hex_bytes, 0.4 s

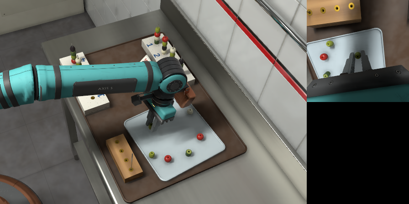R 52 1081 738, -18 98 -11, -54 0 84, 18. Camera 1132, 4 79 61, 100 -5 0

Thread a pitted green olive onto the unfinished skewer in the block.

9CEC176108297FC764D77
